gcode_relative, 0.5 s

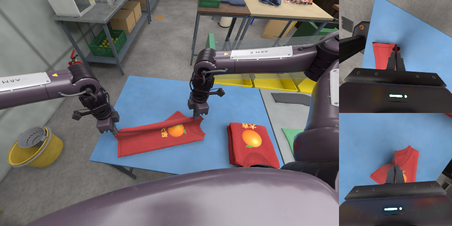R 427 -216 85, -12 0 -99, -99 2 12, 4. L 432 172 84, -13 0 -99, 99 -1 -13, 4. Base. Camera 125 -16 622, 54 -12 -83, -22 -98 0

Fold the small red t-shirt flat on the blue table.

T1 G91 G1 X-31.6 Y0.8 Z38.3 A0.5 B11.4 C0.0 S0.7
T2 G91 G1 X-32.5 Y0.5 Z38.0 A0.2 B11.2 C0.2 S0.0
